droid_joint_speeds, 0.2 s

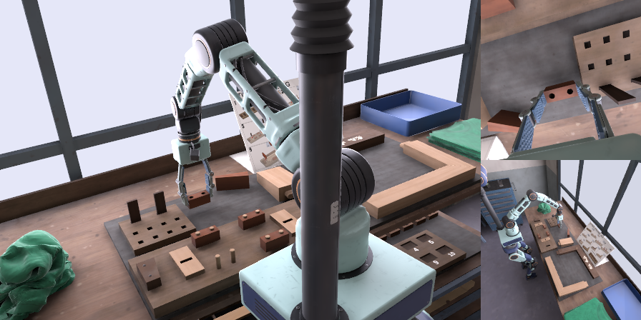R joints -5 50 -11 82 11 49 -4, 610 -21 71, 0 0 -100, 9 100 0, 69. Torso joints 376. Base. Camera -449 490 731, 76 -49 -43, -56 -82 -7

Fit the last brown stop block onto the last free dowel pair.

[-0.20, -0.57, -0.09, 0.76, 0.01, -0.18, 0.02, 0.57, 0.001, 0.000, 0.000, 0.00]
